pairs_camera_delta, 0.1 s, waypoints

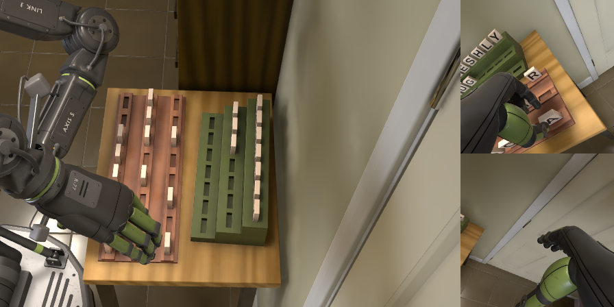R -159 97 819, -6 55 84, 99 14 -2, 96, tips 15 -12 123, 21 106 124, 4 106 125, -13 107 122, -28 104 102. L -250 159 1269, -6 54 84, -100 -4 -5, 13, tips 15 -27 124, 15 -66 125, 6 -44 74, -10 -40 66, -22 -39 60. Base. Camera 1235, 6 -55 -83

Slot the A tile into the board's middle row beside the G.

R: position x=+0 y=+0 z=+0 rotation rx=-0.1 ry=+0.1 rz=+0.0 | L: position x=+0 y=+5 z=+8 grip=-1 thumb thumb_x=+0 thumb_y=-1 thumb_z=+0 index index_x=+0 index_y=+1 index_z=+0 middle middle_x=+0 middle_y=+0 middle_z=+0 ring ring_x=+0 ring_y=+0 ring_z=-1 little little_x=+0 little_y=+1 little_z=-1 | base forward=+0 left=+1 turn_left=+0.0
